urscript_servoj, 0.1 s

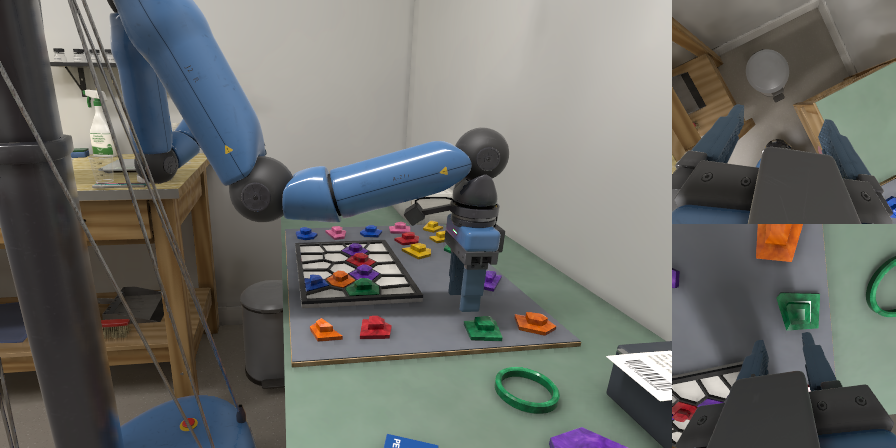R joints 26 20 87 1 -107 -6, 505 -418 62, 0 1 -100, -33 -94 -1, 44. L joints 40 -5 137 0 -106 -3, 357 448 177, 33 28 -90, 61 -79 -2, 94. Torso joints 694. Base. Camera 75 -895 377, 38 87 -31, 92 -40 1
servoj([0.4485, 0.3412, 1.5246, 0.0100, -1.8689, -0.1039]) # right
rq_move(136) # right
servoj([0.6981, -0.0916, 2.3950, -0.0005, -1.8516, -0.0499]) # left
rq_move(0) # left
set_torso([0.694])
set_base([0.000, 0.000, 0.0000])

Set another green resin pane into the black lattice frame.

servoj([0.4787, 0.4195, 1.3953, 0.0000, -1.8100, -0.2157]) # right
servoj([0.7000, -0.0917, 2.3949, 0.0002, -1.8514, -0.0511]) # left
set_base([0.000, 0.000, -0.0001])
